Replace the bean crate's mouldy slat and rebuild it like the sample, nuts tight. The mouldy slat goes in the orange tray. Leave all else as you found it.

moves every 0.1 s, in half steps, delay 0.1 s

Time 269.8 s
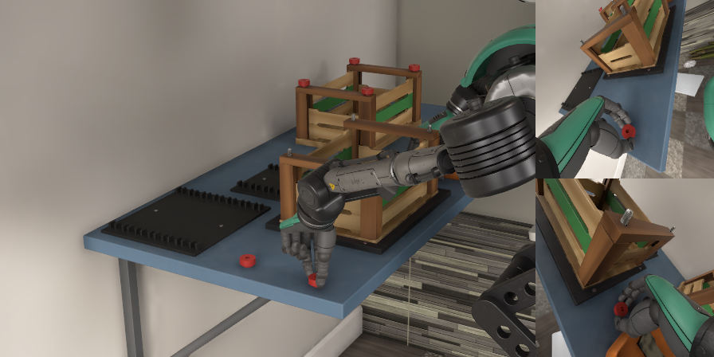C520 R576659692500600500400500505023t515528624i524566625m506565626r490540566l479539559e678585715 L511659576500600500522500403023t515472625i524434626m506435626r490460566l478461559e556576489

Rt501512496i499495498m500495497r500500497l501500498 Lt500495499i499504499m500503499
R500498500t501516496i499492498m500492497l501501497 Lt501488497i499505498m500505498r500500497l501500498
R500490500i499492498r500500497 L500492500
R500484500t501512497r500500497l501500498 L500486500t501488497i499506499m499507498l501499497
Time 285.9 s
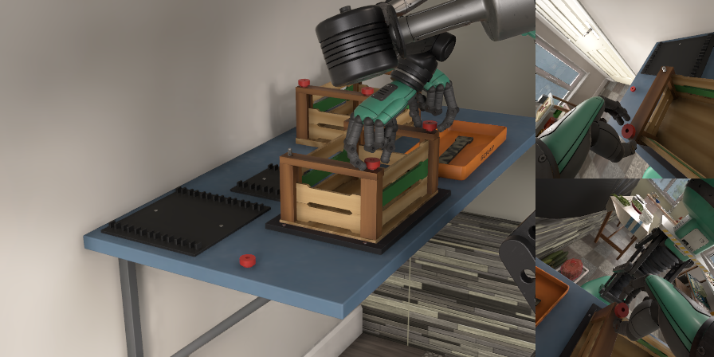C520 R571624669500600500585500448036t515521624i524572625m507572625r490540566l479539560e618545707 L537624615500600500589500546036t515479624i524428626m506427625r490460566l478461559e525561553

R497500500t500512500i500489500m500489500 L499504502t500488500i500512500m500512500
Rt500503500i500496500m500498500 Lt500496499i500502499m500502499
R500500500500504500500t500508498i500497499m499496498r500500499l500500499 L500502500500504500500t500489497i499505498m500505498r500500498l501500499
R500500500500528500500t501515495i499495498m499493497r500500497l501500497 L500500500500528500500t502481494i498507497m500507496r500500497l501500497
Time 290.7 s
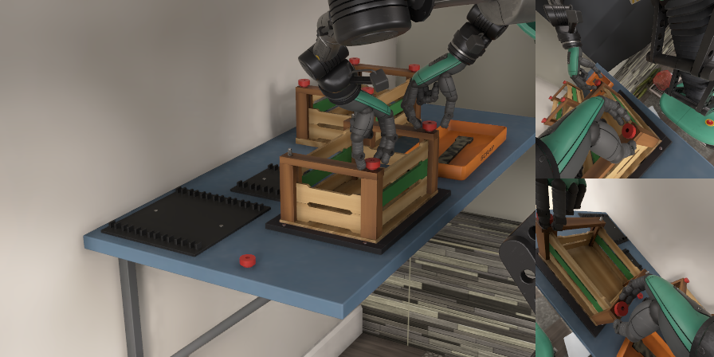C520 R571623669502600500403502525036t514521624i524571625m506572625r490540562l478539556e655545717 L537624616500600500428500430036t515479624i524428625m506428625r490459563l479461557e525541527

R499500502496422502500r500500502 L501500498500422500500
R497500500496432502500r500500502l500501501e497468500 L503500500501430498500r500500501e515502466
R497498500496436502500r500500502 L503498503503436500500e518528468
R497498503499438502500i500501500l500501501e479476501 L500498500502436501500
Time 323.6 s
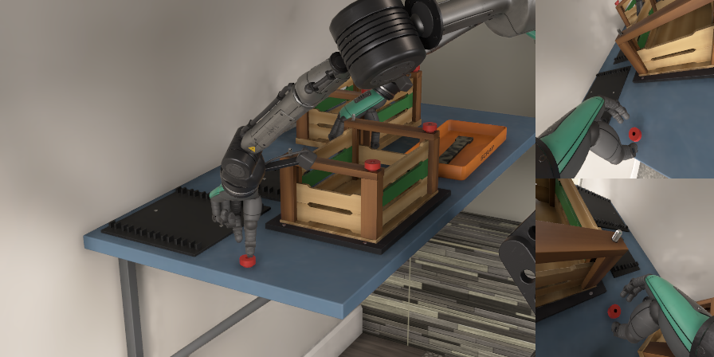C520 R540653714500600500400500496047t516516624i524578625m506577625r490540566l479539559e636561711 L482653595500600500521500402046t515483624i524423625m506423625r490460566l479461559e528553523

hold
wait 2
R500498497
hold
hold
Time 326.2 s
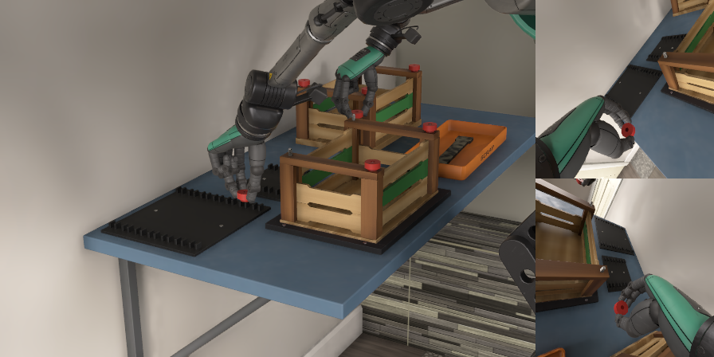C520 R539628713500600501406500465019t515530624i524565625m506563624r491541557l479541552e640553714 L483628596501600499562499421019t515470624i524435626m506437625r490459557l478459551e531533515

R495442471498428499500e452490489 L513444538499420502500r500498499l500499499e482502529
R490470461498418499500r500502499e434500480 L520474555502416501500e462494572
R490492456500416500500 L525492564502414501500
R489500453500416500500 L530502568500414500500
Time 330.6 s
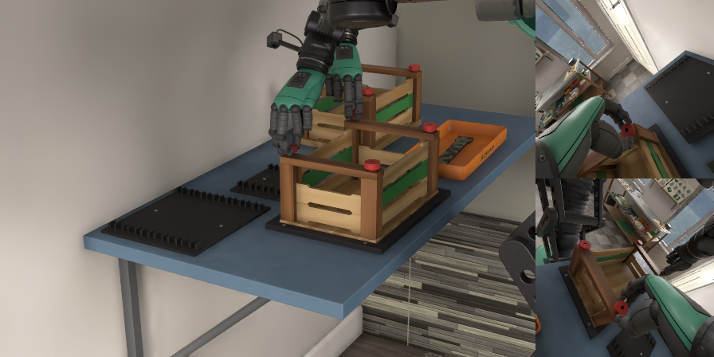C520 R535624692501600501487501401017t515531624i524564625m506562624r490543556l478542551e613557702 L502624638500600500562500578018t514470624i524437625m506438625r490457556l478458550e528546579

R506502502500612500500e601478550 L498500499500608500500
R504502501500600500500 L498500499499596502500
R504504501500584500500 L498498499499582502500t504476492e489474437
R506504499500576500500 L498500499500574500500
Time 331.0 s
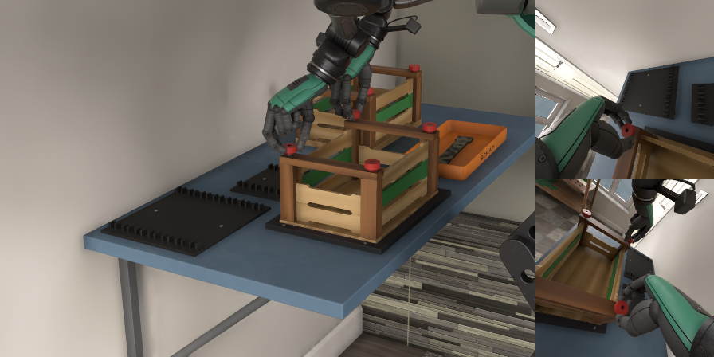C520 R535624692501600501422502438017t514531624i524565625m505562624r490543556l478542551e633554712 L502624638500600500599500513018t514470624i524437625m506438625r490457556l478458550e523539564

R506502499500572500500 L498500499500570500500
R507504498500572500500e516494505 L498498499502570501500e494486447
R505504497500572500500 L498500499500570500500
R505504497503578500500 L497500500501576498500
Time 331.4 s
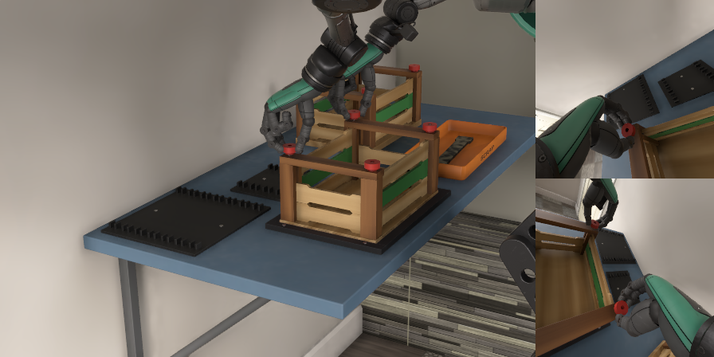C520 R536623692501600500401501486017t514531624i524565625m505562624r490543556l478542551e638549714 L502624637500600500592500461018t515470624i524437625m506438625r490457556l478458550e521535553

R505504497503588500500 L497500500500584497500e503476464
R504502498503586500500 L498500499500582500500
R503502497501566498500 L498500499500564500500
R501502498501546498500 L497500500500546500500e505466517
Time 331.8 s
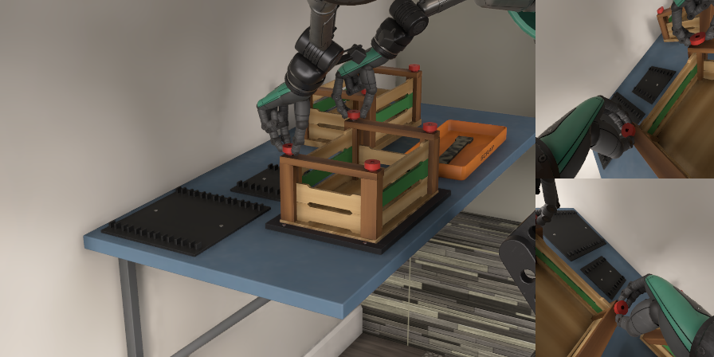C520 R536623692500600500410500543017t515531624i524565625m505562624r490543556l478542551e636553713 L502624637500600500555500417018t515470624i524436625m506438625r490457556l478458550e522530546

R501502498501538498500 L497500500500538500500
R501502498501538498500e473506489 L497500500500536500500e502494510
R501502498501538498500 L497500503500536500500
R501502498501540498500 L497498503500540500500e493570464
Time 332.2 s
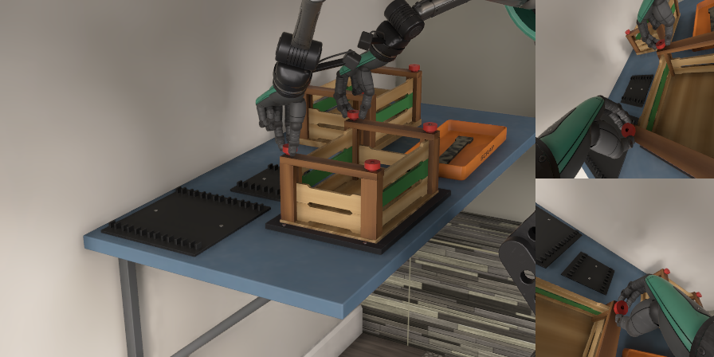C520 R536623692500600500425500566017t515531624i524565625m506562624r490543556l478542551e630555711 L502624638500600500530500405018t515470624i524436625m506438625r490457556l478458550e523526548

R501502498501550498500 L499498502500552500500
R501502498501560498500 L499498502501562498500e500598477
R501502498501564498500t504521493i497486495 L499498502501566498500e504590498
R500502497501578498500 L497498500502580501500
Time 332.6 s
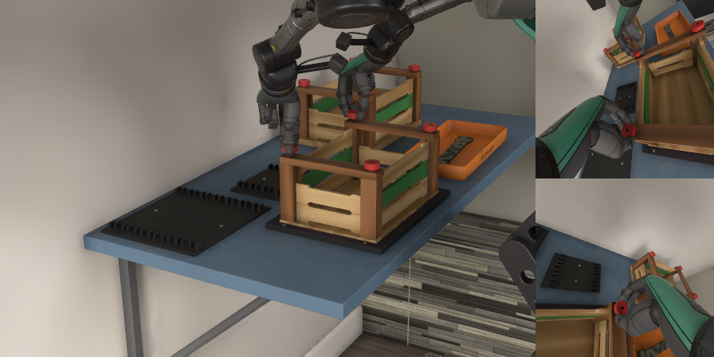C520 R537623691500600500456500590017t515531624i524565625m506562624r490543556l478542551e623558707 L501624638500600500492500400018t515470624i524436625m506439625r490457556l478458550e522542542

R498502499501598498500e430524446 L499500502502598501500
R498502499501610498500 L499500502502610501500i497515495
R497500497503612500500 L499500502500614500500
R497500497503600500500e441510437 L500498503500602500500
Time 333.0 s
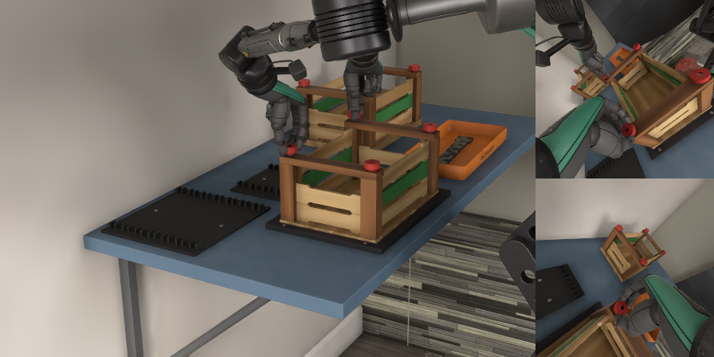C520 R537624691500600500520500598017t516530624i523564625m505561624r490543556l478542551e610563697 L501624638500600501433500426018t516470624i524436625m506438625r490457556l478458550e523553554

R497502500501582498500e449484451 L500498503500584500500
R497500500500552500500 L502498501499554502500
R497500500500522500500
Rt502522492
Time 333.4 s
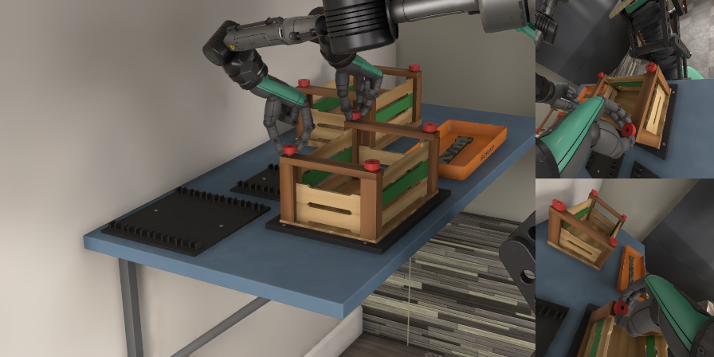C520 R536624691500600500572499570017t516530624i523564625m505561624r490543556l478542551e600563687 L501624638501600502403501476018t516470624i524436625m506438625r490457556l478458550e528555575

hold
Rt501520493i499487496m500492497 Lt501479493i498514496m500508497
R499500502t501509498i500494499m500496499 L500498500t500490497i499507498m500504498
R499498504t500499500i499500500m500500499 L500496497t500501500i500499500m500499500
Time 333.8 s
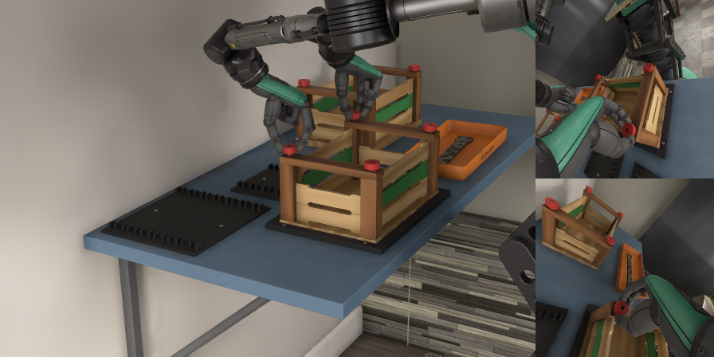C520 R536624691501600500573499568017t515531624i523565625m505561624r490543556l478542551e599563687 L501624638500600501402500478018t516470624i523436626m506438625r490457556l478458550e528555576

R499498504500492500500i499501500m500501500 L500496497500492500500t500501500
R499500504500480500500t500499500i499502500m500502500e509490515 L500498497500480500500t500501500i500498500m500498500
R499500502500448500500t501499500i500502500m500502500 L498498499500450500500t500501500i500498500m500498500
R500500500499414502500t501497500i500504500m500504500 L498500499500416500500t501503500i500496500m500497500e474494392
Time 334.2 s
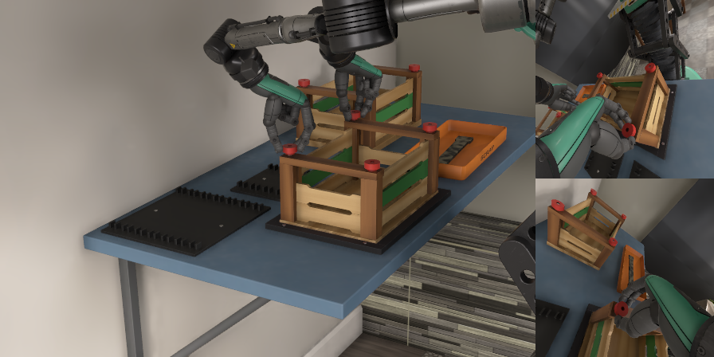C520 R536624691501600500568499573022t515528625i523566625m505563625r490543556l478542551e600562688 L501624638500600501404500472022t516472625i524434626m506436625r490457556l478458550e527555573

R503500500497394500500t501493500i501506500m500509500r500498504l500498504 L500500497500394500500t500508500i500494500m500493500r500502504l500502504
R503498500498388499500t500494500i501504500m501510500r500499503l500499503e564470564 L503498497500386500500t500506500l500501503
R501498498500396500500t499496500m501506500r500498507l501498506 L503498500501394498500t499504500r500502507l501502506
R501498498499410502500t499499500m501501501r500499504l500500503 L502498501501406498500r500500504l501501502e500458430
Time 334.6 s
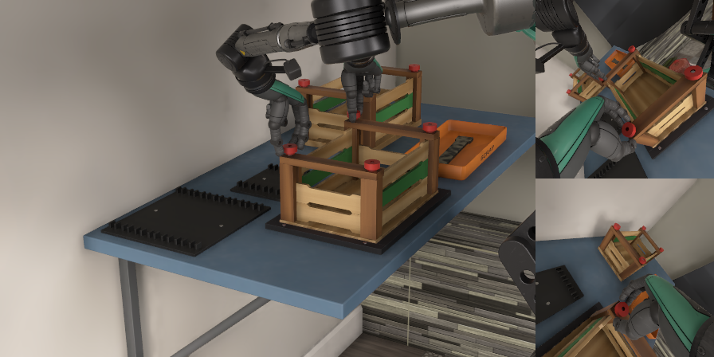C520 R536624691501600500505500600034t516522625i523571625m505571625r490542559l478541553e611557700 L501624637499600499444499417034t516478625i524428626m506430625r490458559l478460553e523553550

R503502500497418500500r500500504l500500503e559478542 L502500501500416500500r500500504l500500502
R500500503497428500500i500501500m500499500r500500502l500500502 L500498500502428501500i500501500r500500502l500500502
R500498500499440502500r500500502 L502498501502438501500r500500502
R500498500499446502500r500500502 L503500500500444500500r500500502e499450504
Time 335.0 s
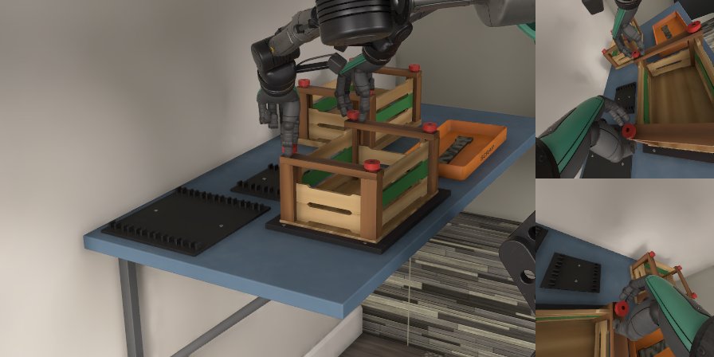C520 R536624691501600500446500584036t515521625i524572625m506573626r490541563l478540557e623553709 L501624638500600500502500400036t515479625i524427626m506428625r490459564l478460556e522544540

R500500500499446502500r500500502l500500501 L501500498501444498500l500500502
R500500500497440500500r500499501 L500500500501438498500r500501501
R500500500498432499500r500499501e539482516 L500500500500430500500r500501501l501500501
R500498500500428500500l501499501 L499498502500426500500
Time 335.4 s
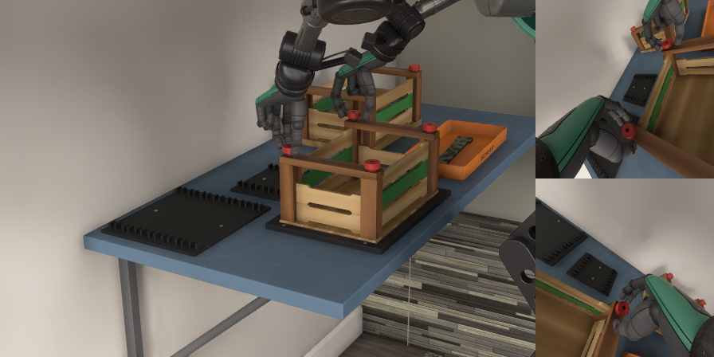C520 R536624691501600500417500555037t515521625i524573625m506572625r490541566l478540559e631551712 L502624637501600500542500409036t515479625i524428626m506428625r490459566l478460559e522538540

R502498501499430502500e521470509 L497496503502428501500e497516523
R502500501497432500500 L499498502502430501500
R500498503497434500500 L500500500500432500500
R499500502497434500500 L500500500500434500500e498512550
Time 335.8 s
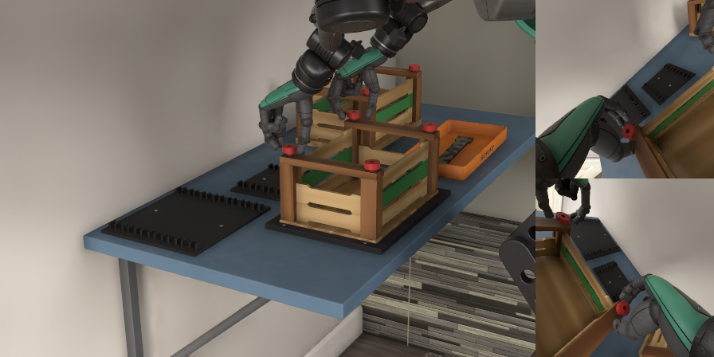C520 R536624691501600501400501507037t515521625i524573625m506572625r490540566l479539560e636545714 L502624638500600501581500441036t515479625i524428626m506428625r490460566l479460559e522541544

R497498503499436502500 L500500500500434500500
R499498502499436502500 L499500502500434500500
R500498500500432500500e489550491 L500500500498434499500
R500500497500420500500e478566482 L500500500498424499500
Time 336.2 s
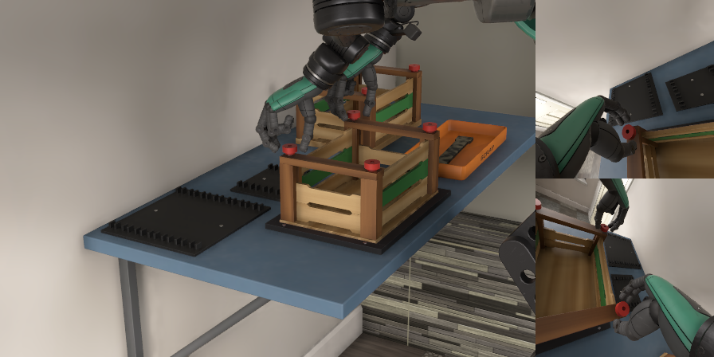C520 R536623692501600500407501462037t515521625i524573625m506572625r490540566l479539560e635546714 L501624638500600501599500486036t515479625i524428626m506428625r490460566l479460559e522544554

R500502500499406502500 L500500500498410499500
R500500500499396502500 L502500501498398499500e520526583
R500500500499390502500 L502502501498390499500
R498500499499388502500 L500500500500390500500
